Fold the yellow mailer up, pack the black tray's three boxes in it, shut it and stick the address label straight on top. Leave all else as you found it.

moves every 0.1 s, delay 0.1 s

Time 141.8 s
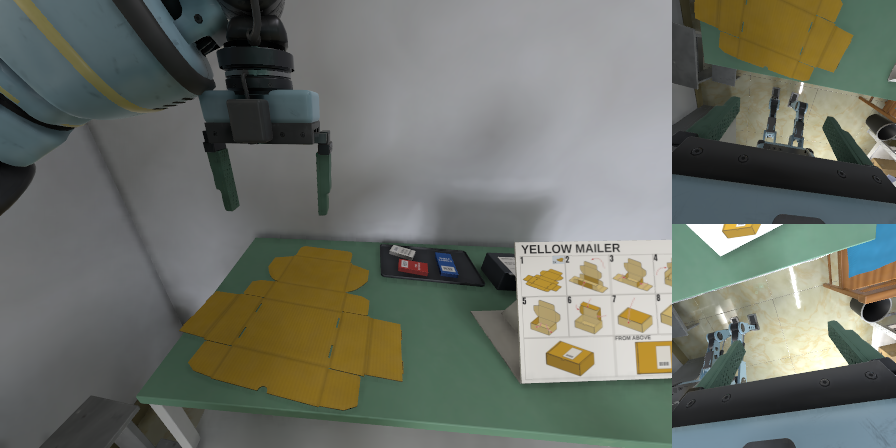C528 R635553269500600500599500489110e637521195 L480530313501600500599499489110e415511290

B514539489
B513538490
B513538490
B513537490
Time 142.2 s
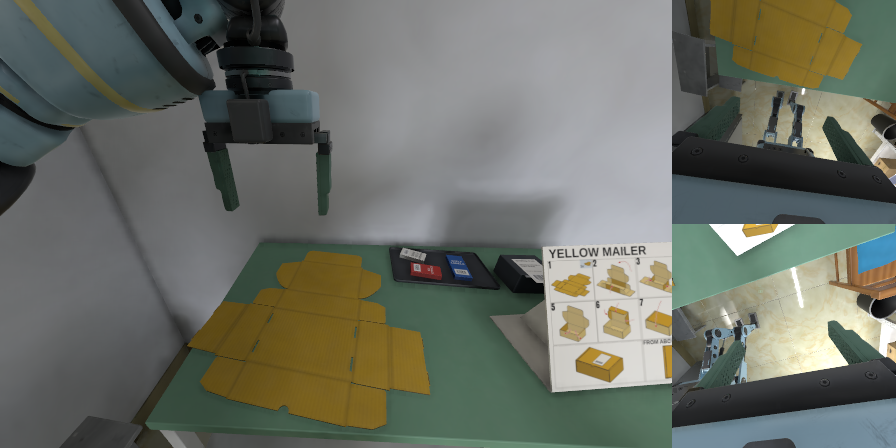C528 R635553269500600500599500489110e637521195 L480530313501600500599499489110e415511290

B513536490
B512535491
B512533491
B511531492
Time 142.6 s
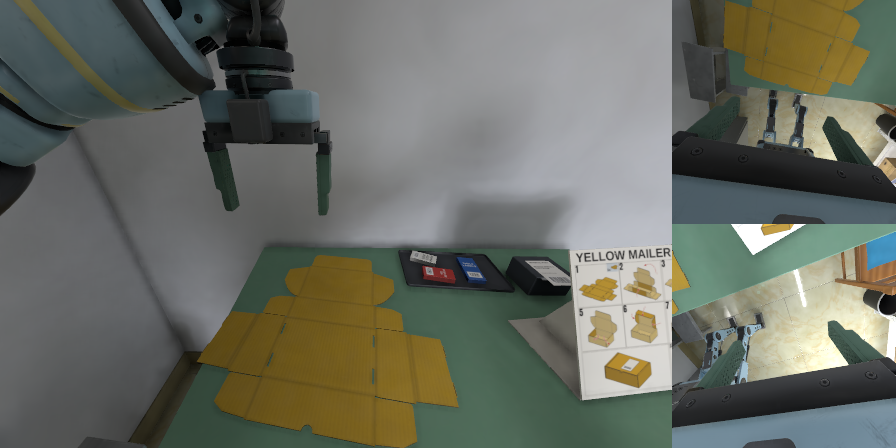C528 R635553269500600500599500489110e637521195 L480530313501600500599499489110e416511290

B510528493
B509527493
B508524493
B507521494
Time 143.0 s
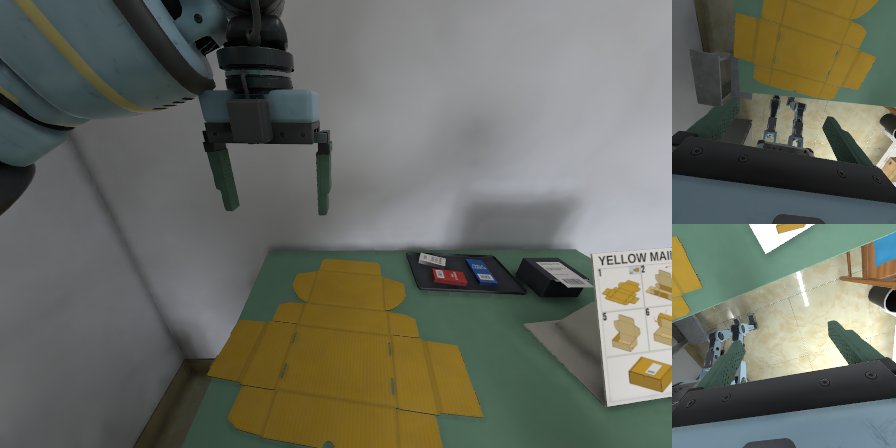C528 R635553269500600500599500489110e637521195 L480530313501600500599499489110e416511290

B506518495
B505515496
B504512497
B503509498
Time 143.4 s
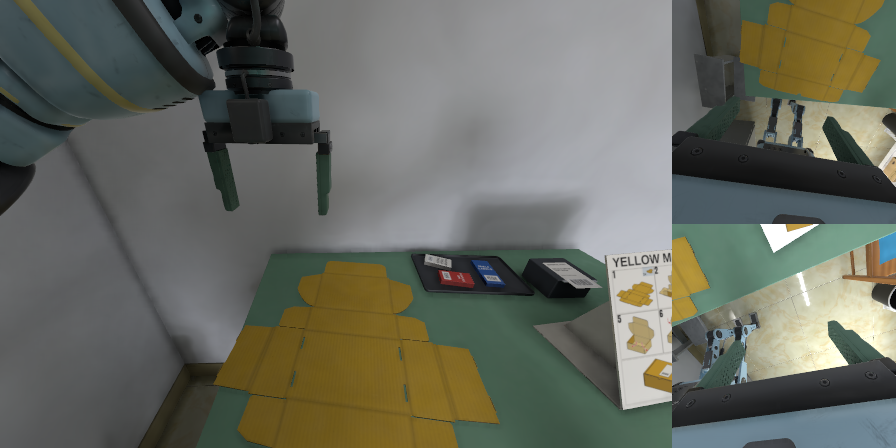C528 R635553269500600500599500489110e637521195 L480530313501600500599499489110e415511290

B502506498
hold
hold
hold
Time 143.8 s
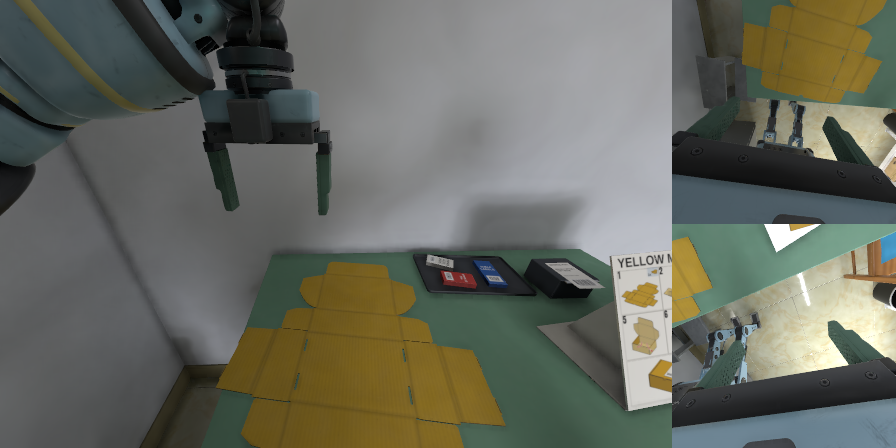C528 R635553269500600500599500489110e637521195 L480530313501600500599499489110e415511290

hold
R499501500
R499504500500501501500
R500508501501503503500
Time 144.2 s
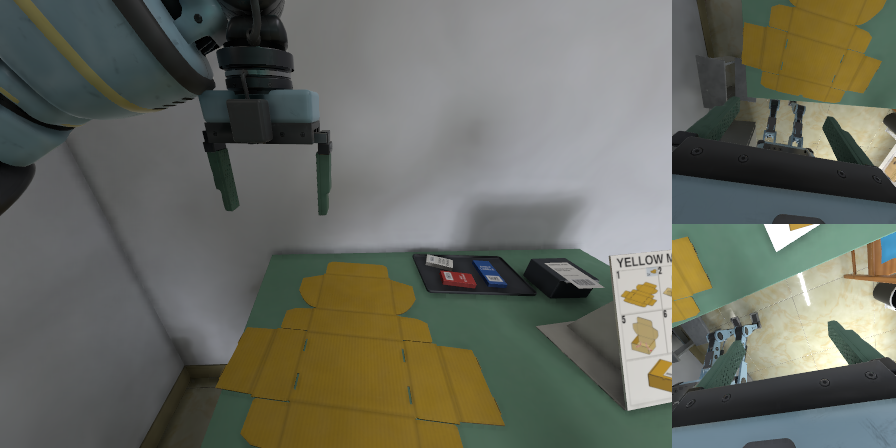C528 R635553269499600500599501489110e638521195 L480530313501600500599499489110e415511290

R500512502501504504500
R498515502501504505500
R496518503502504506500
R494521505502505507500e508526502
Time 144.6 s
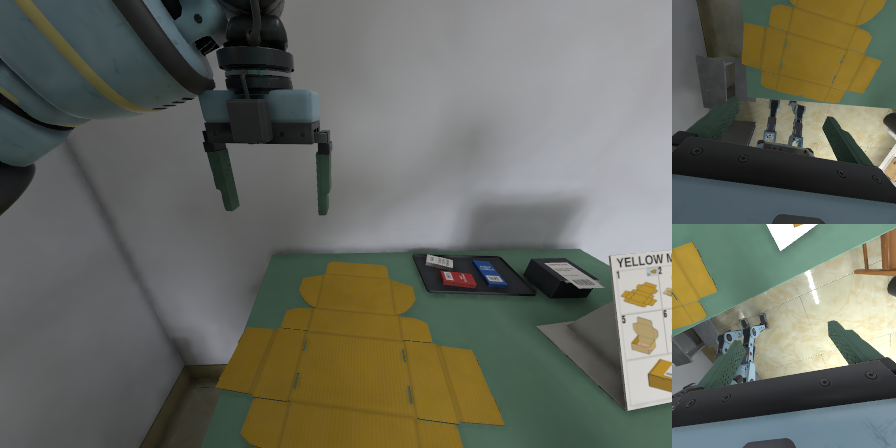C528 R634560270492600502598509483110e640527195 L480530313501600500599499489110e415511290

R491523508501505508500e508528505
R487525511501505509500e507527508
R483526514501505510500e506528509
R477526517500504510500e506532515
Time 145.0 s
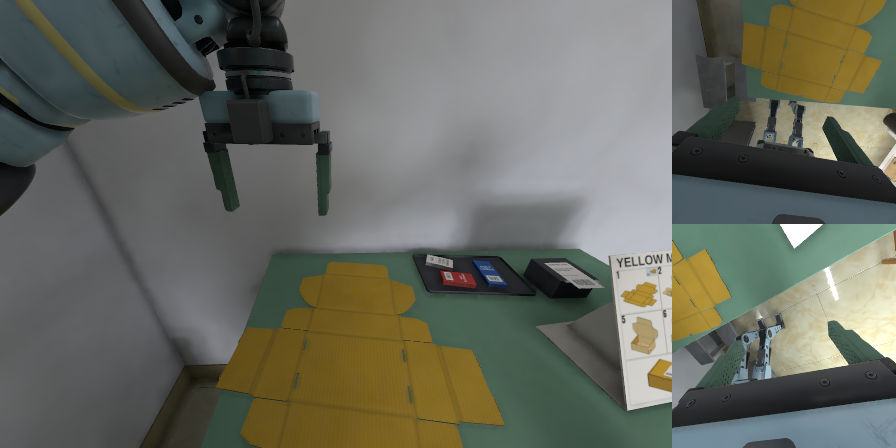C528 R628570275479598505594522476110e643540198 L480530313501600500599499489110e415511290

R472525519500502510500e506530520
R466523523500501509500
R460521524499501508500e502527528
R455518525499500508500e499523532
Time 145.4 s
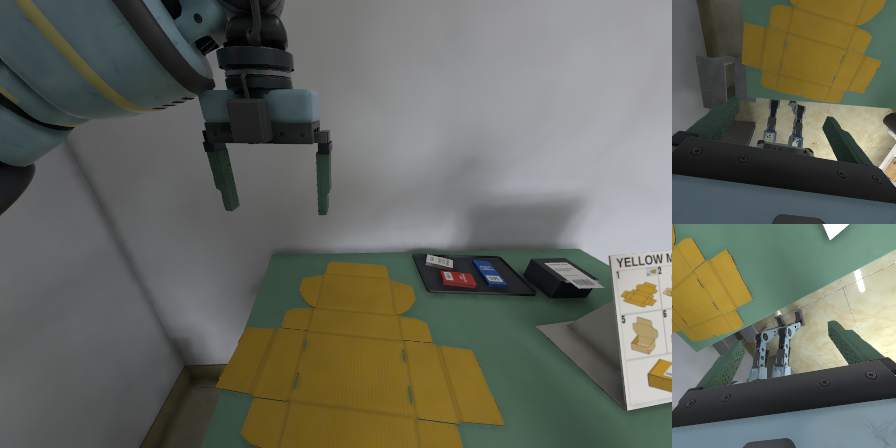C528 R614581284466594505590534473110e644553209 L480530313501600500599499489110e415511290

R451512526499498507500e496520538
R447510525498497505500e494517540
R444507523498496504500e491510543
R442503520498495502500e489502544
